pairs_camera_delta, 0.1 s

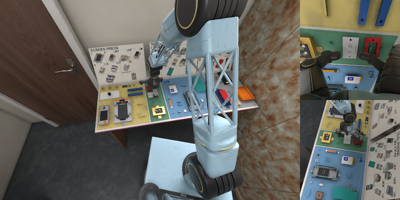R 26 -63 952, 0 54 84, -18 -83 53, 48, tips 0 -37 158, 30 122 160, 0 35 160, -30 125 157. Camera 816, 0 -54 -84

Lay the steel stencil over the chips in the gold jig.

position x=+0 y=+8 z=+14 rotation rx=-0.1 ry=+0.3 rz=+0.4 thumb thumb_x=+0 thumb_y=+0 thumb_z=+0 index index_x=+0 index_y=+4 index_z=-4 middle middle_x=+0 middle_y=+0 middle_z=+0 ring ring_x=+0 ring_y=+0 ring_z=+0
